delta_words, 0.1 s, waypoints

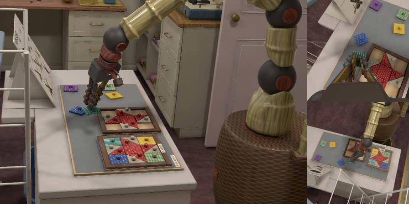R -157 703 1627, -27 91 30, 74 0 67, 13. Camera 795, 3 39 92, 100 -8 0

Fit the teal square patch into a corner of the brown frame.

R right 10 up 3 away 14 ccw 13 close 2
